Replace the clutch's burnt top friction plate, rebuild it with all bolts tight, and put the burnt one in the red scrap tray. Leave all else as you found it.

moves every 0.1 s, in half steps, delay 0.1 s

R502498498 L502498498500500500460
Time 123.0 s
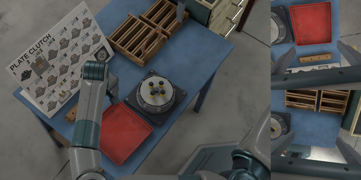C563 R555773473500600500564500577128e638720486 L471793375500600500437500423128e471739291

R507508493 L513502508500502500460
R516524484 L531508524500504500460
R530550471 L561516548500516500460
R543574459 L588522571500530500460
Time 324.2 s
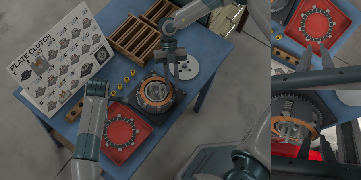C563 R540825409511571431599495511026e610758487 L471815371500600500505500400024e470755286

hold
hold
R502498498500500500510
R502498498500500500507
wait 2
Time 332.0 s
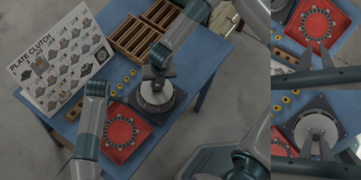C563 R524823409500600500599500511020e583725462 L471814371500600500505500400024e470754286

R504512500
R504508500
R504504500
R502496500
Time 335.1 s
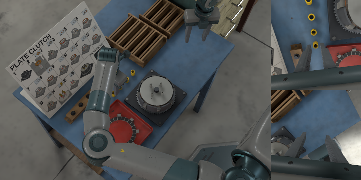C563 R565799458499600499599501511060e645720487 L478833412501600500578499437028e474763328

R528488534
R512494514
hold
hold
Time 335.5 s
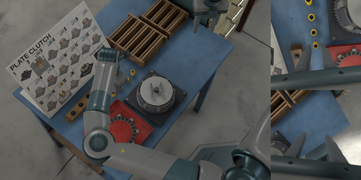C563 R572797466500600500599500511060e655723488 L478833413501600500578499437028e474763327

hold
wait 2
L500498496
R499496496 L499498496
hold
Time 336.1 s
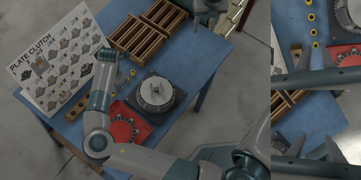C563 R573797466500600500599500511060e654722488 L477833412501600500578499437028e474763327

hold
hold
hold
L502508498
L502516498
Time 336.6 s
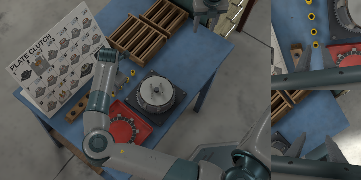C563 R572797466500600500599500511060e654722488 L477833412501600500578499437028e474763327

L502534498
L502542498
L502534498
hold
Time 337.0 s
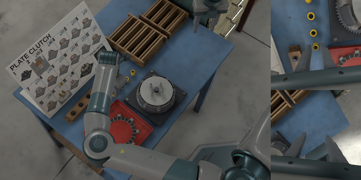C563 R572797466500600500599500511060e654722488 L477839412501600500578499437028e474766327

L500504498
hold
hold
L500498498500500500485
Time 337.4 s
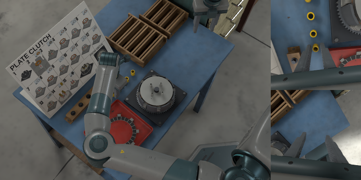C563 R572797466500600500599500511060e654722488 L477841412501600500578499437028e474767327

hold
hold
hold
L500492498
L500470498502500502494
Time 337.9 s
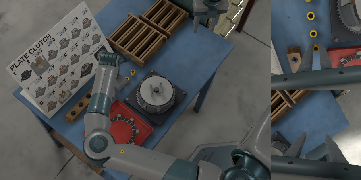C563 R572797466500600500599500511060e654722488 L477841412501600500578499437017e474767327

L502442498
L511408495
L523386493
L552378486498500498500
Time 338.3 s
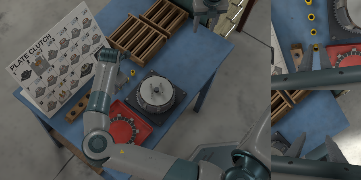C563 R572797466500600500599500511060e654722488 L478830412500600501578501437017e473763327

L579384479e504432500
L610406473
L631430468
R500498498 L644464463
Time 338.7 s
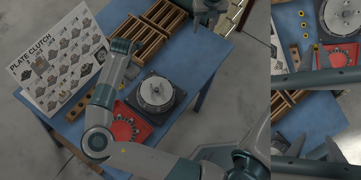C563 R572797466500600500599500511060e654722488 L492812409500600500578500437017e474752326

L646492463
L623522469
L591540477
L552538486
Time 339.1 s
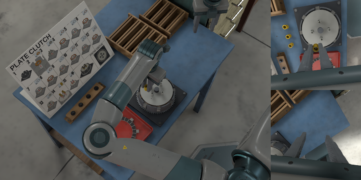C563 R572797466500600500599500511060e654722488 L514811404499600500578501437017e475749329

L525526493
hold
hold
hold
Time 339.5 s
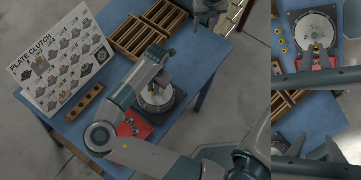C563 R572797466500600500599500511060e654722488 L519815403501600500578499437017e475752330

hold
L500500498
L500504498
L500508498
L500510498
L500510498
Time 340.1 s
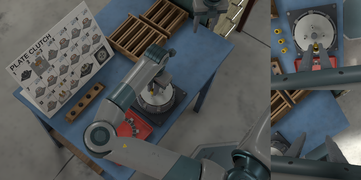C563 R572797466500600500599500511060e654722488 L519816403501600500578499437017e475752330

L500510498
L500512498
L500512498
L500512498
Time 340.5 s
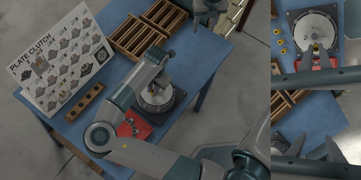C563 R572797466500600500599500511060e654722488 L519818403501600500578499437017e475754331

L500512498
L500512498
L500512498
L502512498
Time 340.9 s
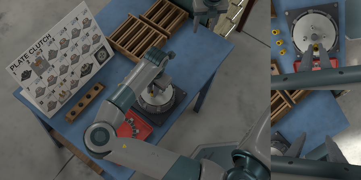C563 R572797466500600500599500511060e654722488 L519820403501600500578499437017e475755331

L502512496
L502508496
L500504498
L500500498
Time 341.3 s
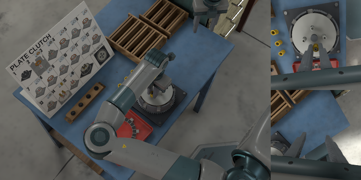C563 R572797466500600500599500511060e654722488 L519823403500600500578499437017e475757331

hold
hold
L500498498500500500510
L500498498500500500509
hold
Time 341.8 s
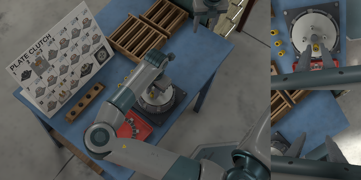C563 R572797466500600500599500511060e654722488 L519823403501600500578499437027e475757331

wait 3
L500482498
L498466500
L481452508
L459452519
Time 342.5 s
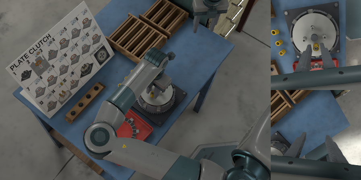C563 R572797466500600500599500511060e654722488 L519821403501600500578499437026e475755331

L425466535
L401486548502500500503e503496508
L386512557e504508515
L384534556
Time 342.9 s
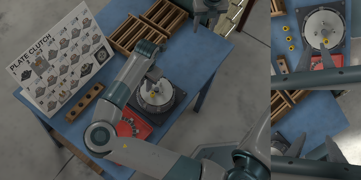C563 R572797466500600500599500511060e654722488 L511815407501600499578499437026e475753331

L393556553
L406572547
L432578532
L457574519
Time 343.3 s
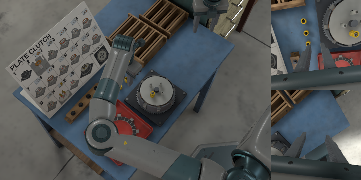C563 R572797466500600500599500511060e654722488 L490823418502600500578499437029e476757334

L481554508
L494530501
hold
L500502498
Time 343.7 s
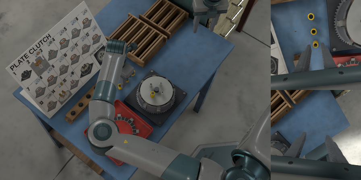C563 R572797466500600500599500511060e654722488 L484833421501600500578499437029e477763336

hold
hold
hold
L500506498
L502516498
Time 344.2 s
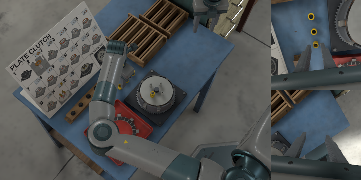C563 R572797466500600500599500511060e654722488 L484833421501600500578500437029e477763336

L502532498
L502542498
L500534498
hold
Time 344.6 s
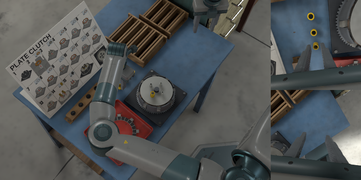C563 R572797466500600500599500511060e654722488 L484838421500600500578500437029e477766336

hold
hold
L500498498500500500484
hold
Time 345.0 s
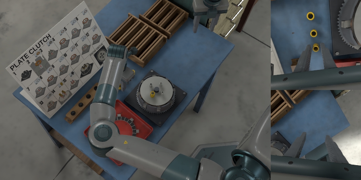C563 R572797466500600500599500511060e654722488 L484840421500600500578500437029e477767336

hold
hold
L502494498
L502472498500500500494
L502442496
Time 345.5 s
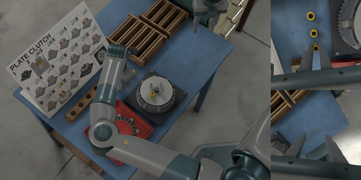C563 R572797466500600500599500511060e654722488 L484840421501600500578500437017e477767336

L511408495
L525384495
L554378490
L584384486
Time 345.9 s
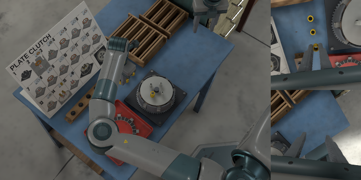C563 R572797466500600500599500511060e654722488 L487825421500600501578500437017e477760336

L617406480
L638430477e515450524
L650464474e518466532
L650492474e519484539
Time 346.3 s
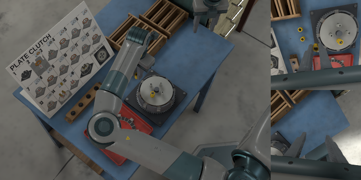C563 R572797466500600500599500511060e654722488 L506810418500600501578501437017e478750337

L627522479
L595540483
L556540489
L525526493
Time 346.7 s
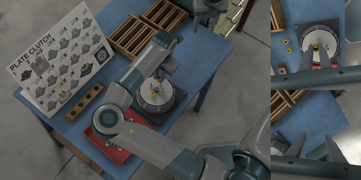C563 R572797466500600500599500511060e654722488 L526813415500600500578500437017e481749343

hold
L502502496500500500500
L500500498
hold
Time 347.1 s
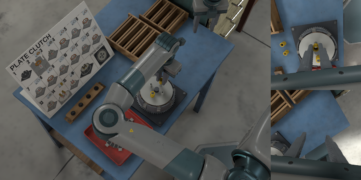C563 R572797466500600500599500511060e654722488 L528815415501600500578500437017e481751344

hold
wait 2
L500500496
L500502496
L500506496
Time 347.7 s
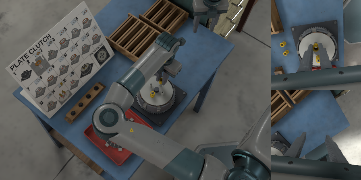C563 R572797466500600500599500511060e654722488 L528816415500600500578500437017e481751344

L500510498
L500512498
L500512498
L500510498
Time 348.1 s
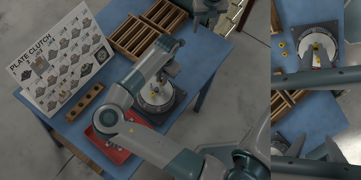C563 R572797466500600500599500511060e654722488 L528818415500600500578500437017e481752344

L500510498
L500510498
L500512498
L500512496
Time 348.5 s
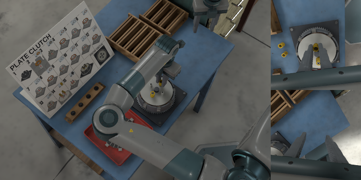C563 R572797466500600500599500511060e654722488 L528820415500600500578500437017e481753344

L500512496
L500512496
L500512498
L500510498
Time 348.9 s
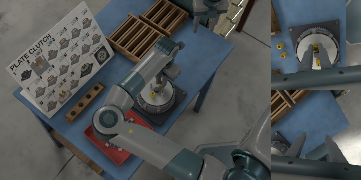C563 R572797466500600500599500511060e654722488 L528822415500600500578500437017e481755344

hold
L500498498
hold
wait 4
L500498496500500500510
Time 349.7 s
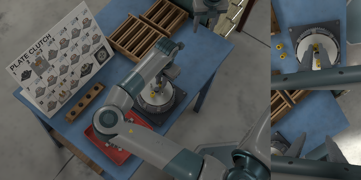C563 R572797466500600500599500511060e654722488 L528823415500600500578500437017e481755344

L500498496500500500509
hold
hold
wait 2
L500482498
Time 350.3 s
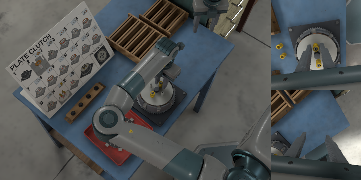C563 R572797466500600500599500511060e654722488 L528823415500600500578500437026e481755344

L498466500500496500500
L483452506500480500500
L466452512500458500500
L443464521500430500500
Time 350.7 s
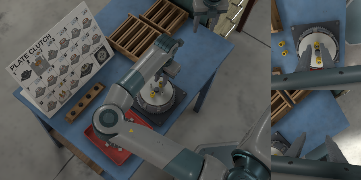C563 R572797466500600500599500511060e654722488 L527817416500600500582500442026e481753344

L424480527500408500503
L414498532500394500500
L409510535502390502500
L409522535502388502500
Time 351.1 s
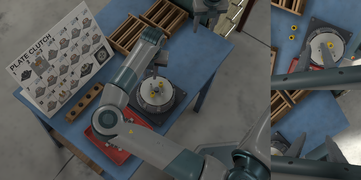C563 R572797466500600500599500511060e654722488 L514814421501600499600499492029e480750343

L411532535502388502500
L411550533500390502500
L417566532500396502500
L434574526502420502500
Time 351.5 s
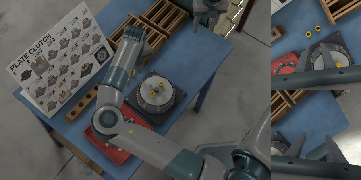C563 R572797466500600500599500511060e654722488 L499821427501600499584500555029e480753343

L458572515502448502500
L479552506502474502500
L494530501
hold
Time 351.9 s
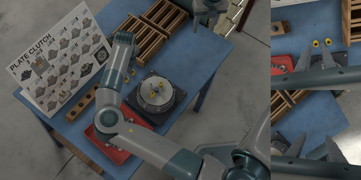C563 R572797466500600500599500511060e654722488 L491832430500600499563500578029e481760345

hold
hold
hold
L500508496
L500518496
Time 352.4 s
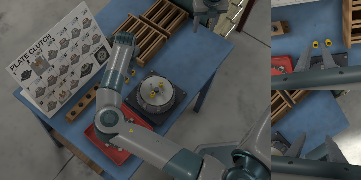C563 R572797466500600500599500511060e654722488 L491833430500600500562500578029e481760346

L500534496
L500542496
L500534496
hold
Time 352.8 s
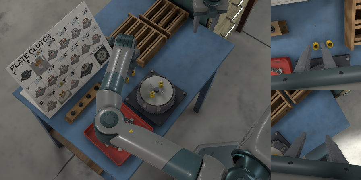C563 R572797466500600500599500511060e654722488 L491838430500600500562500578029e481763346

hold
hold
L500498498500500500484
hold
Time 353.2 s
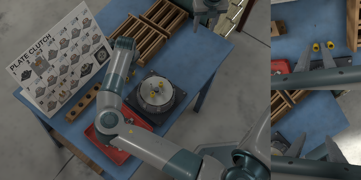C563 R572797466500600500599500511060e654722488 L491840430500600500563500578029e481765345

hold
hold
L500494496
Re494504501 L500472496502500500493e500480500
L502442496502500500504
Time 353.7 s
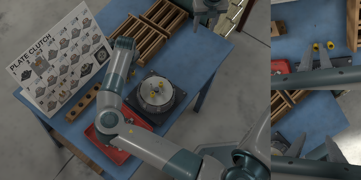C563 R572797466500600500599500511060e654722488 L491840430500600500563500578018e481765346

L507404495
L518378488
L542366473
L570374454
